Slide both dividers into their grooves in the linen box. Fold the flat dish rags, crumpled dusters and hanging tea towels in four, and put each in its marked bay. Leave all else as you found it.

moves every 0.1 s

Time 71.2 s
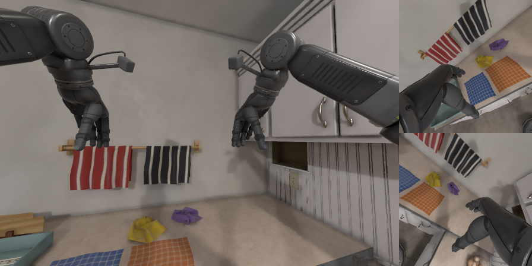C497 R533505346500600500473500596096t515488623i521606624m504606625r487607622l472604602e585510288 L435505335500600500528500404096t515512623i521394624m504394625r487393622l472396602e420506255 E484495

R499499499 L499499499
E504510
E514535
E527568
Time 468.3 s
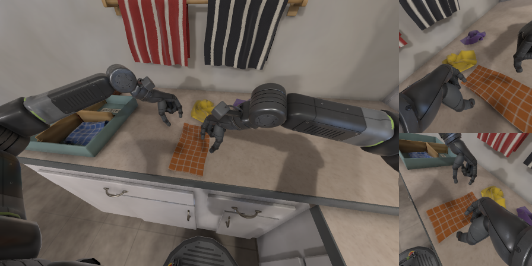C544 R508587325469594486460500592031t515515624i515579625m506543574r490540566l478539560e609552288 L475587357526595483440502420032t515486624i515421626m506457574r490459566l478461560e388553297 E508542

R507500509499516505500 L498500487497485498500
R505501509499516505500e503502498 L499500487498485498500
R503504511499516505500e501503500 L499503488498485497500
R502507512500516505500e497503502 L501506487498486496500
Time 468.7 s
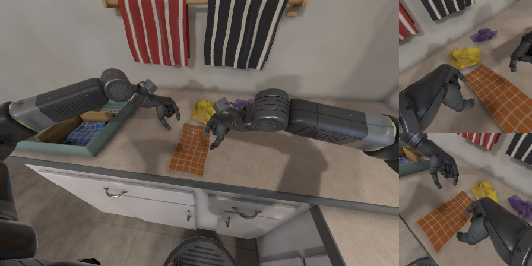C544 R510588330460591492480500598032t515515624i515579625m506543574r490540566l478539560e610554287 L475588352532594486458501409032t515486624i515421626m506457574r490459566l478461560e384553293 E508542

R500511514500516504500e495508505 L502512487498486496500
R499514515500516504500 L504514487498486496500
R498516516500515504500 L504516487499487496500
R497515515500514503500 L505514488499488496500
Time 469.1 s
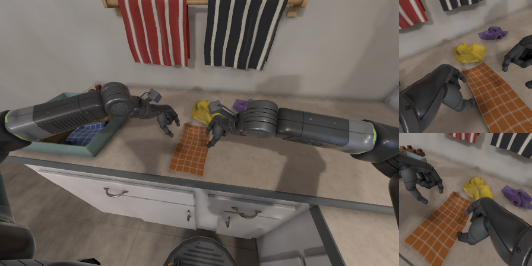C544 R509593336454589501501500600032t515515624i515579625m506543574r490540566l478539560e607558289 L476593348540591490475500403032t515486624i515421626m506457574r490459566l478461560e382555290 E508542

R497512512500512502500 L504513490499490497500
R497509509500509502500 L503509492500493498500
R499505505 L502505495500496499500
hold
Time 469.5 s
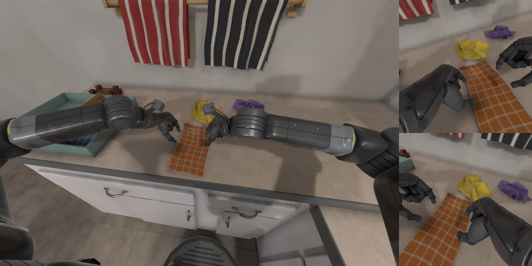C544 R508597341452587506513501599032t515515624i515579625m506543574r490540566l478539560e604561292 L477597346543590494485500401032t515486624i515421626m506457574r490459566l478461560e381557289 E508542

hold
hold
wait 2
R500501498500501500500 L501501499500501500500
R499504497500502500500 L502504499
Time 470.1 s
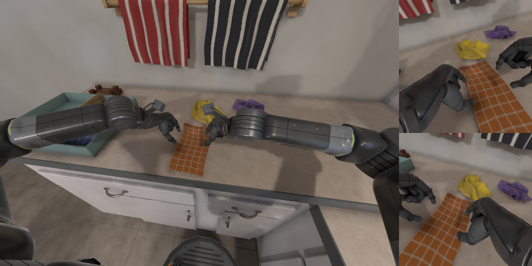C544 R507597341452587506514500599032t515515624i515579625m506543574r490540566l478539560e604562292 L477597346544590494486500401032t515486624i515421626m506457574r490459566l478461560e381557289 E508542

R497509496500503500500 L504508498500503500500
R496511496500504500500 L505511498500504500500
R496513496500505500500 L506513498500504500500
R496512496501505500500 L505513498500504501500
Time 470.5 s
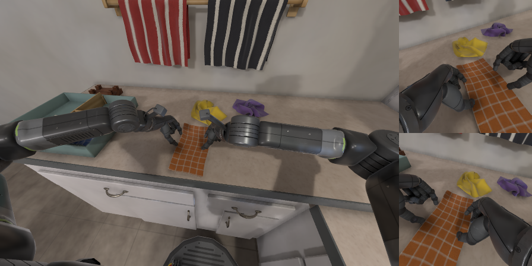C544 R506602340452588509519501598032t515515624i515579625m506543574r490540566l478539560e602564293 L479602345543590492481500402032t515486624i515421626m506457574r490459566l478461560e382558290 E508542

R496511496501504500500 L505510498500504501500
R498507496e496502502 L504507498
R499503497500501500500
hold
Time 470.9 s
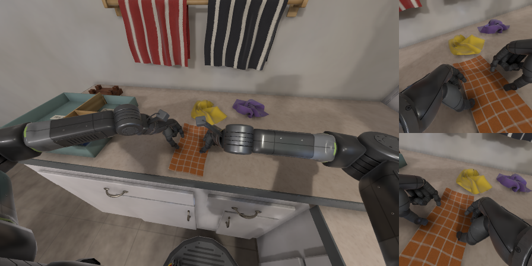C544 R505605339453587511522500597032t515515624i515579625m506543574r490540566l478539560e600566294 L480605345542590490478500403032t515486624i515421626m506457574r490459566l478461560e383560291 E508542

hold
hold
R501500499 L501500499
R500501499 L502501499
R499502499 L502502498
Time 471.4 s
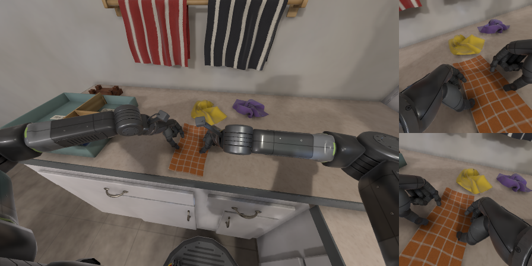C544 R505606339453588511523500597032t515515624i515579625m506543574r490540566l478539560e600566294 L480606345542590490478500402032t515486624i515421626m506457574r490459566l478461560e383560291 E508542

R499502499 L502502498
R499502499 L502502498
R499502499 L503502499
R499502499 L503502499
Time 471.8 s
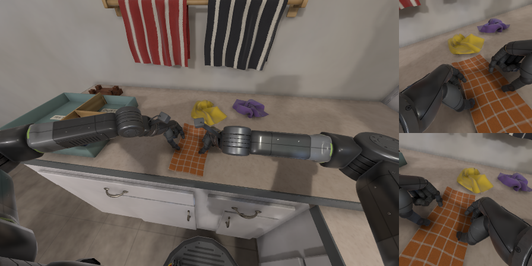C544 R504607339453588511522500597032t515515624i515579625m506543574r490540566l478539560e599567295 L481607345542590490478500403032t515486624i515421626m506457574r490459566l478461560e383560292 E508542

R500502500 L502502498
R500502500 L502502498
R499502499 L502502498
R499502499 L503503498
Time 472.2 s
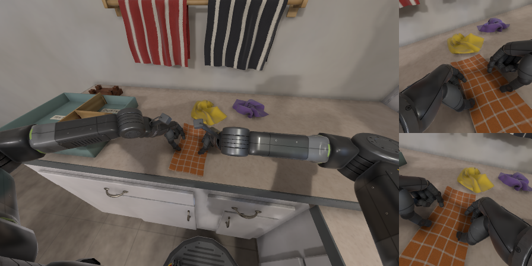C544 R503608340453587511523500597032t515515624i515579625m506543574r490540566l478539560e598568295 L481608345542590490478500402032t515486624i515421626m506457574r490459566l478461560e383561292 E508542

R499502499
L502502499
Rt500499501
Ri500501501 Lt499501500
L501502499
R500503499t500499500 Li500499499
